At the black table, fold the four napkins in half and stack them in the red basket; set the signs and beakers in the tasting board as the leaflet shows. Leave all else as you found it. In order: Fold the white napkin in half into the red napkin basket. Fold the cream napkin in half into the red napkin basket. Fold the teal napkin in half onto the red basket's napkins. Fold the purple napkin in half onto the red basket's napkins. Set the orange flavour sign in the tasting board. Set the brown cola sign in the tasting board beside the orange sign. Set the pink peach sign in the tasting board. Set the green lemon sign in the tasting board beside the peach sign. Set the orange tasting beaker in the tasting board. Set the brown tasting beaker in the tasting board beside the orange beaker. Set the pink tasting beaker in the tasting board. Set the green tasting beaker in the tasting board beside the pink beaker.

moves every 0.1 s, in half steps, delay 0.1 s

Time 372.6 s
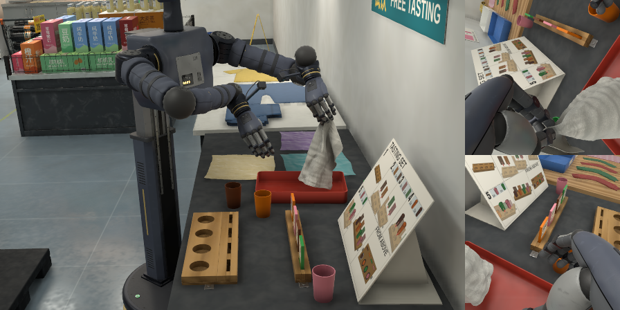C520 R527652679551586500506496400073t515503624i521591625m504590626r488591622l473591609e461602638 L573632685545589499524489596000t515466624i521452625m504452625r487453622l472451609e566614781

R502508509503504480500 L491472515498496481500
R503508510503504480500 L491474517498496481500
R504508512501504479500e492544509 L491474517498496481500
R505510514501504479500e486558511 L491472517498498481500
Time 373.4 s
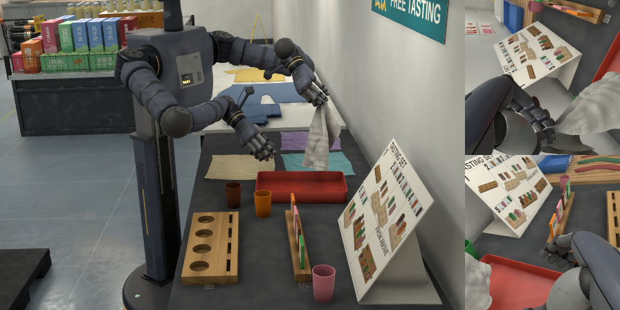C520 R530655684573568499499499400073t515503624i521591625m504590626r488591622l473591609e458617641 L570620691568573498516488598000t515465624i521452625m504452625r487453622l472451609e568609784

R501504504501500494500 L498492504499498496500
hold
hold
R500500500
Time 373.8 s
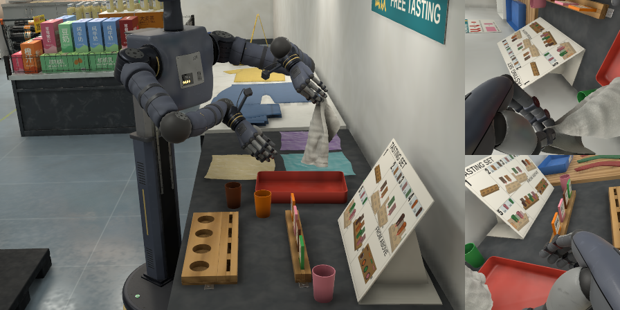C520 R531655685577564499498500400073t515503624i521591625m504590626r488591622l473591609e457621642 L570618693571571499514488598000t516465624i521452625m504452625r487453622l472451609e568609784

hold
hold
hold
hold
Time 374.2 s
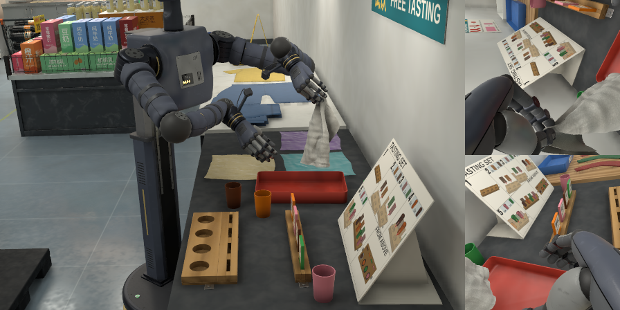C520 R531655685577564499498500400073t515503624i521591625m504590626r488591622l473591609e457621642 L570618693571571499514488598000t516465624i521452625m504452625r487453622l472451609e568609784

hold
hold
hold
hold
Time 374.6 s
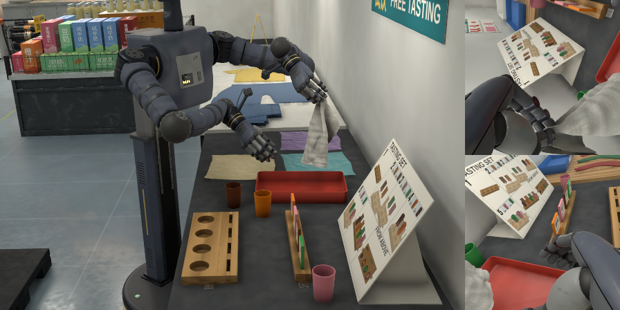C520 R531655685577564499498500400073t515503624i521591625m504590626r488591622l473591609e457621642 L570618693571571499514488598000t516465624i521452625m504452625r487453622l472451609e568609784

hold
hold
hold
hold
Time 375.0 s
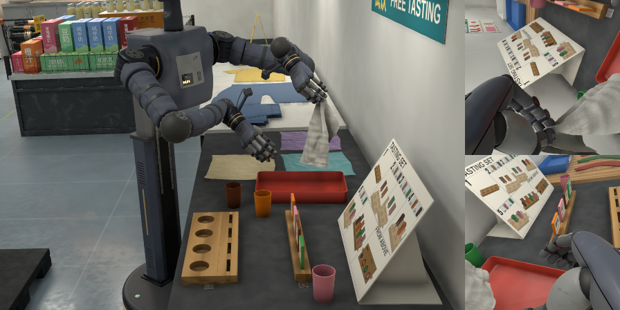C520 R531655685577564499498500400073t515503624i521591625m504590626r488591622l473591609e457621642 L570618693571571499514488598000t516465624i521452625m504452625r487453622l472451609e568609784

hold
hold
hold
hold
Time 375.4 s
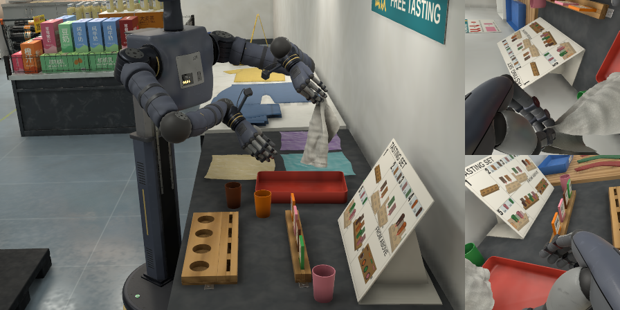C520 R531655685577564499498500400073t515503624i521591625m504590626r488591622l473591609e457621642 L570618693571571499514488598000t516465624i521452625m504452625r487453622l472451609e568609784

hold
hold
hold
hold
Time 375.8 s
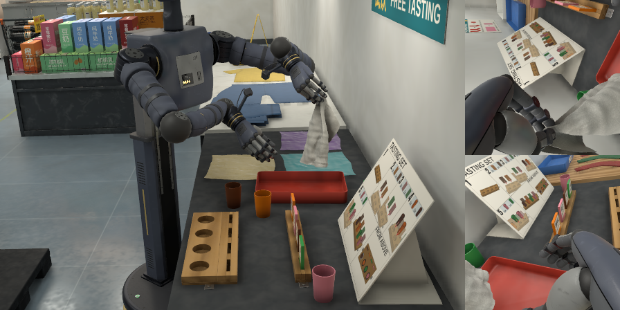C520 R531655685577564499498500400073t515503624i521591625m504590626r488591622l473591609e457621642 L570618693571571499514488598000t516465624i521452625m504452625r487453622l472451609e568609784

hold
hold
hold
hold
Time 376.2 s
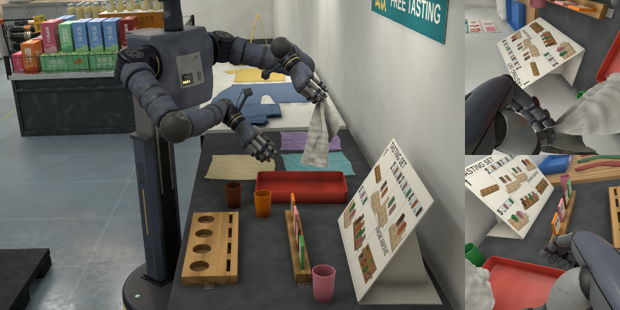C520 R531655685577564499498500400073t515503624i521591625m504590626r488591622l473591609e457621642 L570618693571571499514488598000t516465624i521452625m504452625r487453622l472451609e568609784

hold
hold
hold
hold
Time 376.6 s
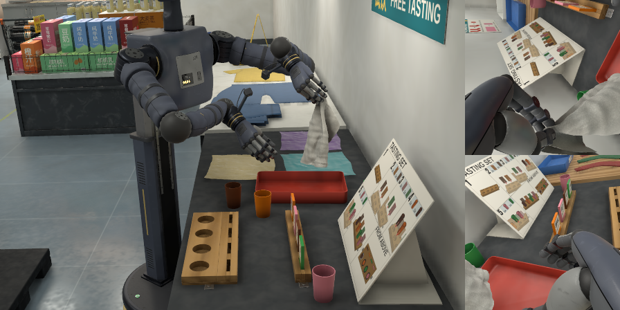C520 R531655685577564499498500400073t515503624i521591625m504590626r488591622l473591609e457621642 L570618693571571499514488598000t516465624i521452625m504452625r487453622l472451609e568609784

hold
hold
hold
hold
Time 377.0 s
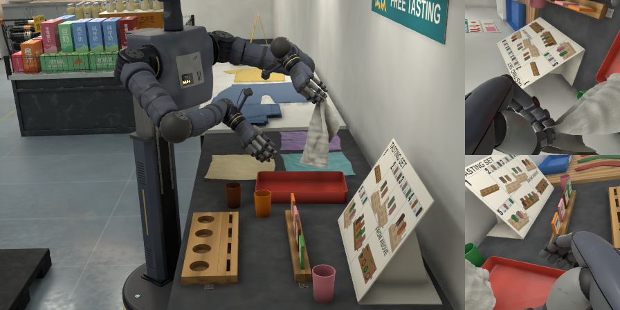C520 R531655685577564499498500400073t515503624i521591625m504590626r488591622l473591609e457621642 L570618693571571499514488598000t516465624i521452625m504452625r487453622l472451609e568609784

hold
hold
hold
hold
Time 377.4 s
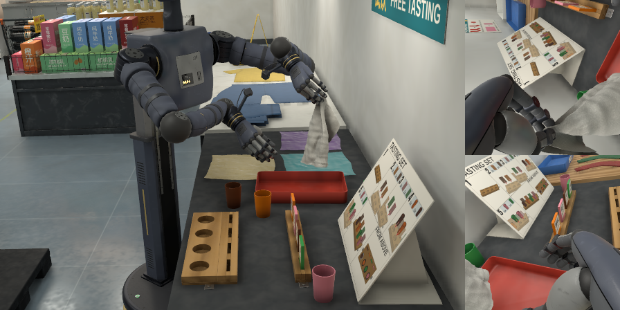C520 R531655685577564499498500400073t515503624i521591625m504590626r488591622l473591609e457621642 L570618693571571499514488598000t516465624i521452625m504452625r487453622l472451609e568609784

hold
hold
hold
hold
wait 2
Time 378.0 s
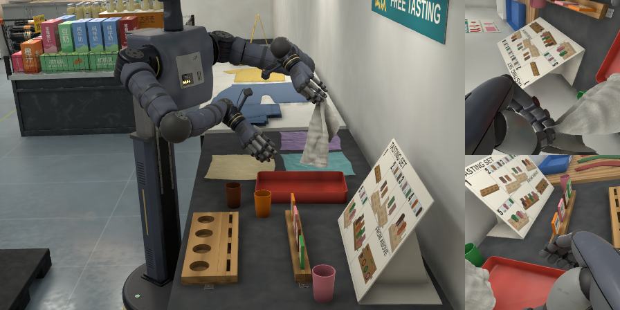C520 R531655685577564499498500400073t515503624i521591625m504590626r488591622l473591609e457621642 L570618693571571499514488598000t516465624i521452625m504452625r487453622l472451609e568609784

hold
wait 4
Rt500501500i500499500m500499500l500499500e497508502
Rt500505500i500495500m500495500r500496500l500495501
R499500498499502498500l499496500e491518505 L499498498498496501500
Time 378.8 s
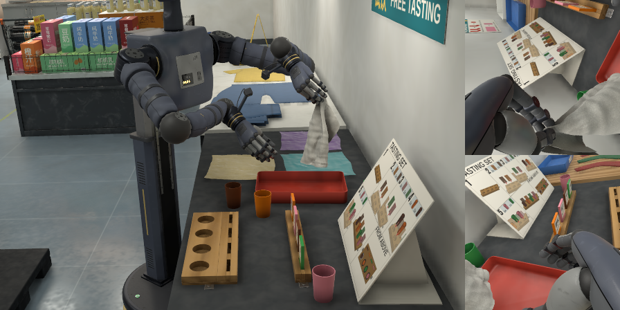C520 R531656685576564499498500400072t515503624i521590625m504590626r488591622l473588609e457621642 L570618693571571499514488598000t516465624i521452625m504452625r487453622l472451609e568609784

R497498500500502497500t500505500i500495500m500495500r500495500l499500499e489520506 L499496496497492502500
R496498501500504497500t500501500i500499500m500499500r500495500l499502498e491520505 L498494494495490504500
R496498498499504496500t500507500i500497500m500498500l499503498e492518506 L495492491494486505500
R496498498498506494500t500503500r500498500l500504499e491522507 L495490491492482506500
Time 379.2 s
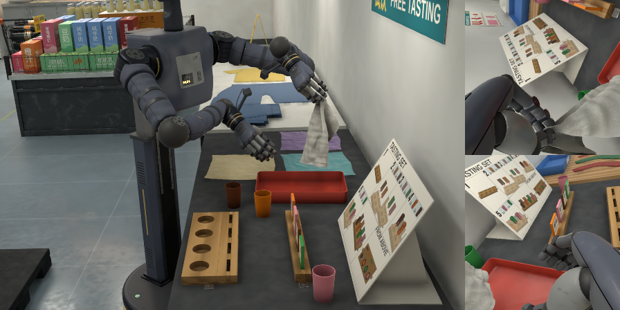C520 R530655685578563497496500400062t515508624i521585625m504585626r488584622l473584610e455625643 L569617692569572501508490599000t516465624i521452625m504452625r487453622l472451609e568609783

R493498498497506492500t500505500i500497500m500498500l500501499 L497490490492478506500
R492498499498506491500t500499500i500499500l500499500e489522509 L496490488491476507500
R492498499499506493500e487526510 L495488486491476507500
R492498499499506493500 L496488488491478507500
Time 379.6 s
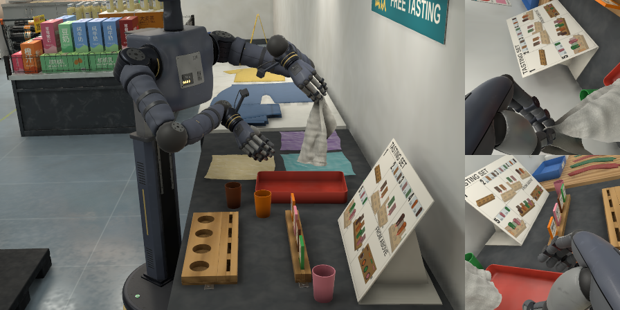C520 R529655684581559493492499400056t515512624i521582625m504583626r488583622l473585609e453629645 L568615690564576507492497600000t516465624i521452625m504452625r487453622l472451609e567609777

R493498498497506492500e490520510 L496488488491478507500
R493498498497506492500 L496490488491476507500
R493498498499508493500e489522511 L496490488491476507500
R492498499499508493500 L496490488491476507500
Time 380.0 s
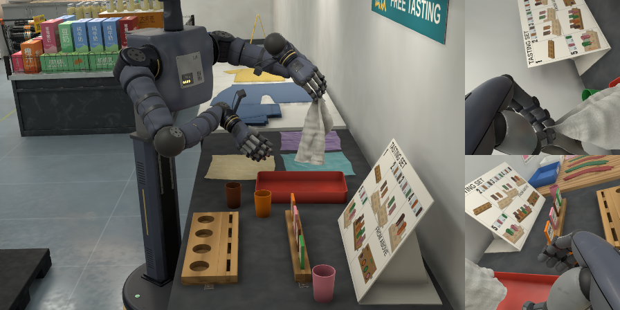C520 R527654683583554488487498401057t515511624i521582625m504583626r488583622l472585609e451634647 L567613687558581512475503597000t516465624i521452625m504452625r487453622l472451609e565609770

R492498499497506492500e490522513 L496488488491476507500
R494498499497506492500 L496488488491478507500
R493498498499506493500e484526515 L497488490491478507500
R493498498499506493500e477532520 L497488490491476507500
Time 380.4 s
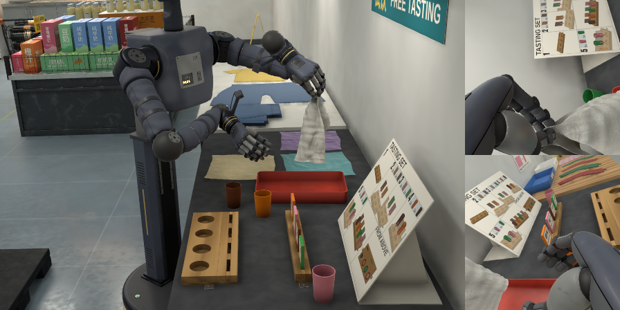C520 R526653683585550483482497402057t515511624i521582625m504583626r488583622l472585609e449638650 L566611685550585516459508591000t516465624i521452625m504452625r487453622l472451609e563608764

R492498499498506491500e477532520 L496490488491476507500
R492498499498506491500e483526518 L496490488491478507500
R493498498497506492500e485522517 L496490488491478507500
R493498498498508494500e488520517 L497488490491476507500
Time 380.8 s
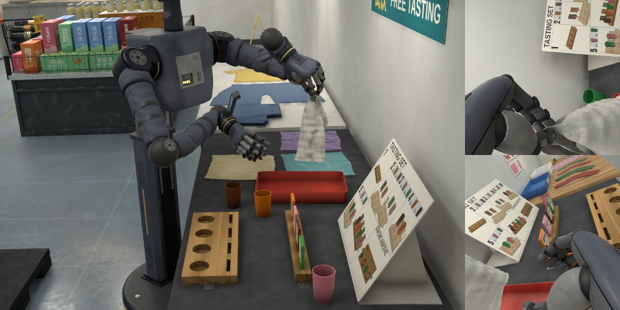C520 R524653682587545479477497403057t515511624i521582625m504583626r488583622l472585609e445644653 L565609682542589518443511581000t516465624i521452625m504452625r487453622l472451609e561607758

R493498498499508493500e488520517 L497488490491476507500e492488476
R493500498498506491500e487518515 L495488491491476507500e499472486
R494498499497506492500e488516514 L495488491491476507500e508454494
R493498501498506494500 L497488490489478509500e510448500
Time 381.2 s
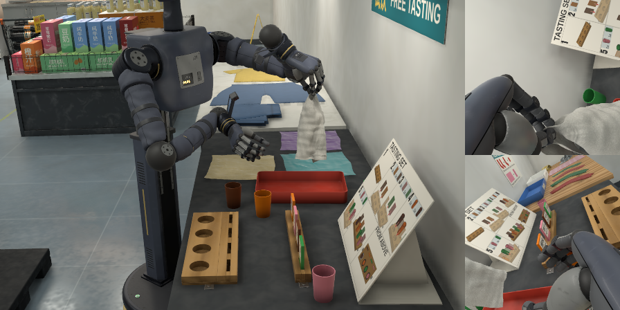C520 R523652682588540474472497404057t515511624i521582625m504583626r488583622l472585609e442648657 L564607680534592518429512569000t516465624i521452625m504452625r487453622l472451609e559604753

R492498499499506493500e488516514 L497490490489478509500e506448498
R493498498498506491500 L497490490491476507500e502450493
R493498498497506492500e489514516 L497488490491476507500e499454493
R494498499497506492500 L497488490491476507500e498456491
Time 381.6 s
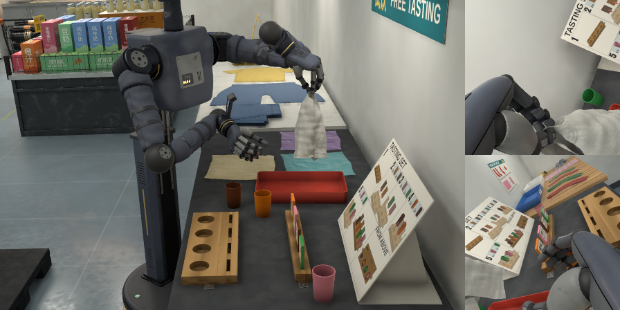C520 R522651681589534469468497405057t515511624i521582625m504583626r488583622l472585609e440651660 L563604678525595516417513554000t517465624i521452625m504452625r487453622l472451609e560593752

R494498499499506493500e489516519 L495490491489478509500e497460492
R494498499499506493500 L495490491489478509500e494464489
R493498498499508493500e486512518 L495490491491478507500e493466491
R492498499497508492500 L495490491491476507500e491466489
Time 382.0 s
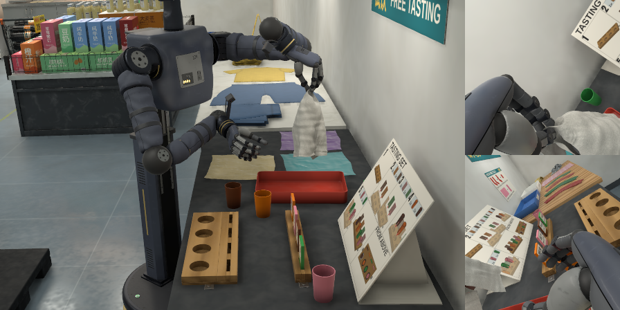C520 R520651681589529464463498407057t515511624i521582625m504583626r488583622l472585609e438654663 L562602676517598512408511539000t517465624i521452625m504452625r487453622l472451609e560584751

R493498498497506492500e488518517 L497490490490476510500e491470489
R493498498498506491500 L497488490490478510500e490470487
R493498498499506493500e486514518 L495490491491478507500e490472490
R494498499498506494500 L495488491491476507500e489474489
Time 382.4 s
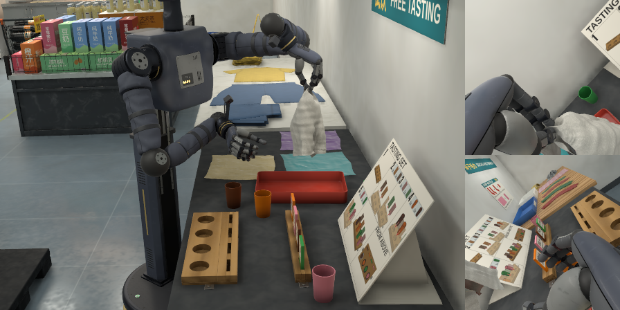C520 R519650680588524459458499409057t515511624i521582625m504583626r488583622l472585609e435657666 L561600673508599508403506521000t517465624i521452625m504452625r487453622l472451609e558578748

R494498499498506494500e489514519 L495490491491478507500e490478490
R494498499498506494500 L497490492492480506500e491480492
R494500499498504494500e486512518 L498494494494484505500e492486493
R497498500499504496500e485512519 L499494496494488505500
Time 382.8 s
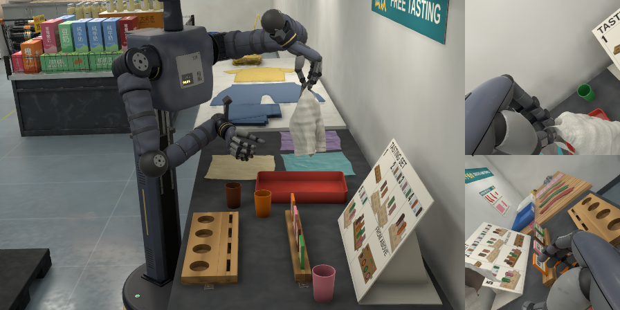C520 R518650679587519455455499411057t515511624i521582625m504583626r488583622l472585609e433659670 L560598671503600502400503505000t517465624i521452625m504452625r487453622l472451609e556573746

R497500500e486512518 L498496497495492504500e496488498
R497498500500502497500e490508513
Re493504508 L500498500500498500500
R500500500
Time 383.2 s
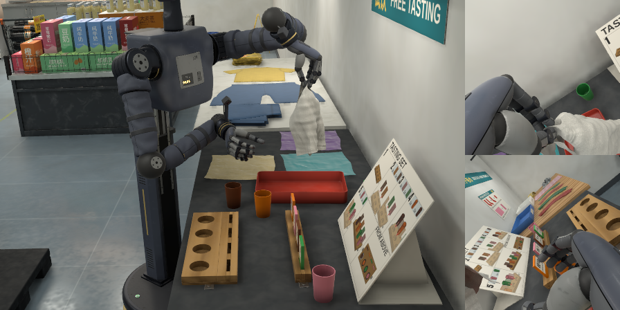C520 R517650679587518454453500412057t515511624i521582625m504583626r488583622l472585609e431662674 L559598671500600500400500500000t517465624i521452625m504452625r487453622l472451609e555571746

L500500500
hold
hold
hold
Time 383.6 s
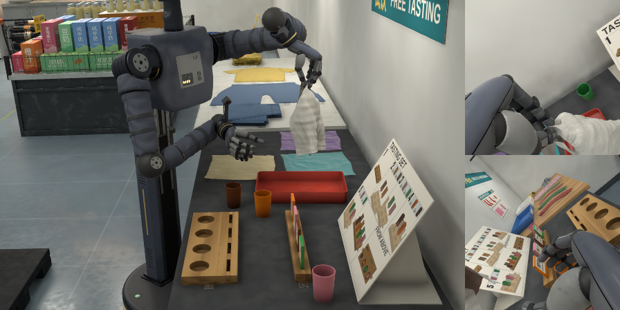C520 R517650679587517454453501412057t515511624i521582625m504583626r488583622l472585609e430662674 L559598671501600500400501500000t517465624i521452625m504452625r487453622l472451609e555571746

hold
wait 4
R504498499t500505500i500495500m500495500r500495500l500496500e499504506
R509498495499502498500l500490500e500506513
R518496491496504495500i500495500m500494500r500495500l500496500e502508522
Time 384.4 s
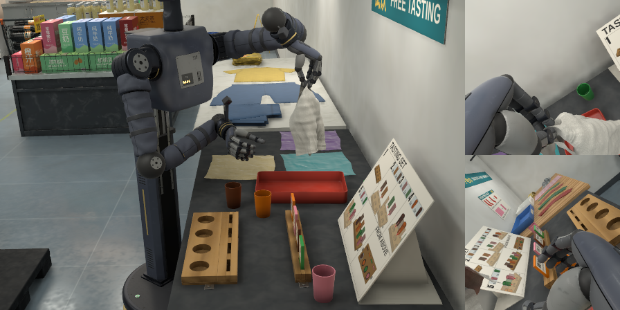C520 R518649679587517454453501412052t515513624i521580625m504580626r488581622l472583610e430662675 L559598671501600500400501500000t517465624i521452625m504452625r487453622l472451609e555571746

R527494486495504494500t500504500i500495500m500494500r500495500l500496500e505510529
R535494483495506494500t500504500i500495500r500495500l500498500e510510533
R538494481497506492500t500504500e516508533
R540492479495506491500t500502500m500498500e519504531
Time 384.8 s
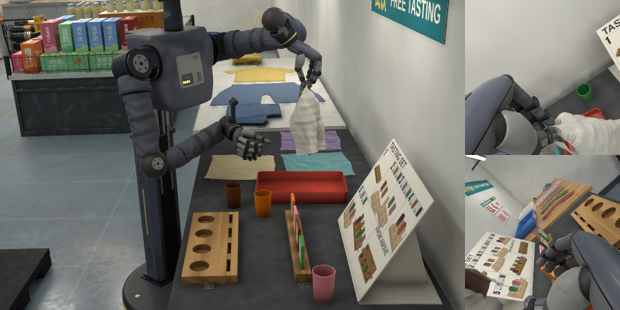C520 R523648676586513450450500414042t515517624i521574625m504574626r488575622l472577610e432664680 L559598671501600500400501500000t517465624i521452625m504452625r487453622l472451609e555571746

R538494478495506494500t500506499i500496499m500498499e525500519
R540496477495506494500t499501500i500501500m500500499
R540496477496504495500i500501500m500501500
R540494477496502495500
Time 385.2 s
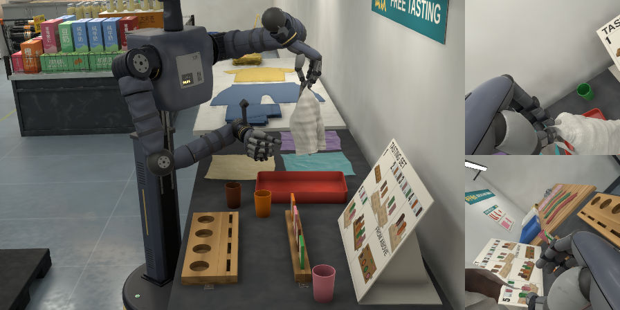C520 R533647670584505445445500416036t515522624i521572625m504572625r488574622l472576609e437664684 L559598671501600500400501500000t517465624i521452625m504452625r487453622l472451609e555571746

R540496477499502496500
R539496475499502496500
R539498475498502497500
R539498475e531484491
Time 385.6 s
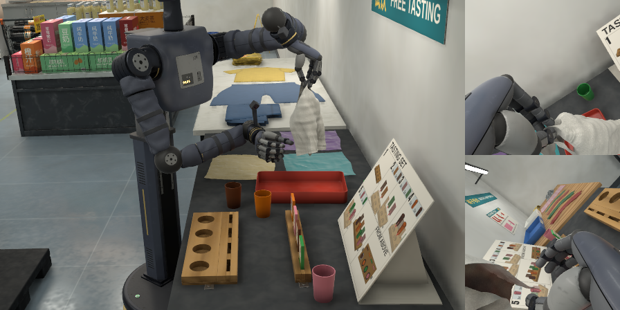C520 R541646665583502444444500417038t515521624i521573625m504573625r488574622l472576609e444662684 L559598671501600500400501500000t517465624i521452625m504452625r487453622l472451609e555571746

R536498475499502498500e531484491
R533498477e528486494
R530500480
R522500486
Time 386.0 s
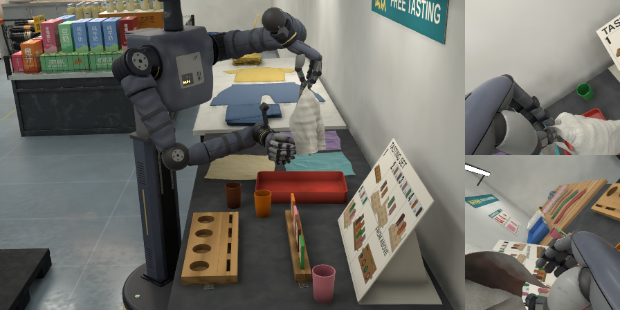C520 R549646659582500443443500418038t515521624i521573625m504573625r488574622l472576610e450659683 L559598670501600500400501500000t517465624i521452625m504452625r487453622l472451609e555571746

R511498491
R505498496
hold
hold
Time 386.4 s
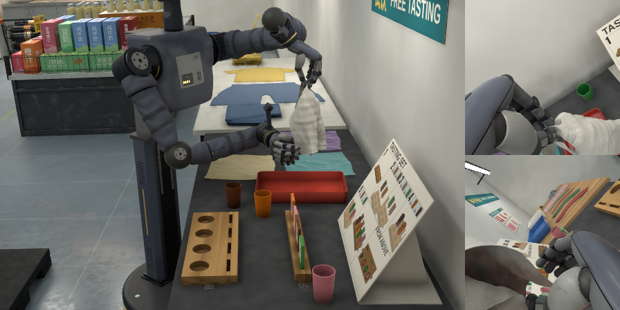C520 R551645658582500443443500418038t515521624i521573625m504573625r488574622l472576610e453657682 L559598671501600500400501500000t517465624i521452625m504452625r487453622l472451609e555571746

hold
Rt500505500i500495500m500495500r500494500l500496500
hold
Rt500505500i500495500m500495500r500494500l500496500
Rt500505500i500495500m500495500r500494500l500495500
Rt500504500i500495500m500495500r500494500l500495500
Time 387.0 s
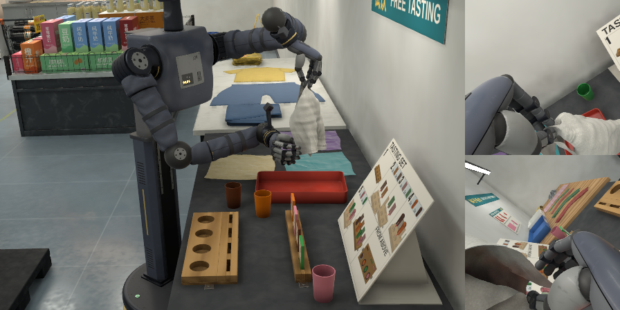C520 R551645658582500443443500418028t515525624i521568625m504568625r488568622l472572610e453657682 L559598671501600500400501500000t517465624i521452625m504452625r487453622l472451609e555571746

Rt500504500i500495500m500495500r500494500l500495500
Rt500504500i500495500m500495500r500494500l500494500
Rt500504500i500495500m500495500r500494500l500494500
Rt500505500i500495500m500495500r500494500l501494500
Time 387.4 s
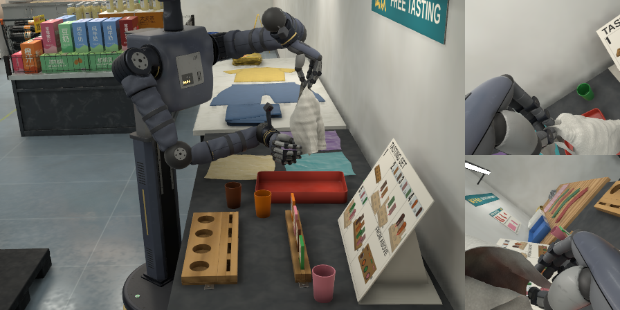C520 R551645658582500443443500418017t515530624i521562625m504562626r488560622l472566610e453657682 L559598671501600500400501500000t517465624i521452625m504452625r487453622l472451609e555571746

Rt500505500i500495500m500494500r500494500l501494500
Rt500505500i500495500m500494500r500495499l500494500
Rt500505500i500495500m500494500l500494500
Rt500505500i500495500m500495500l500495500
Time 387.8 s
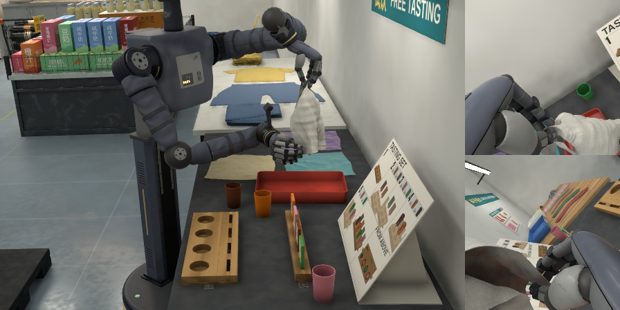C520 R551645658582500443443500418005t515536625i521556626m504555626r488553622l472558610e453657682 L559598671501600500400501500000t517465624i521452625m504452625r487453622l472451609e555571746

Rt500505500i500494500m500494500r500496500l500494500
Rt500506500i500494499m500495500l500495499
Rt500508499m500496499r500496500
Rt500507498
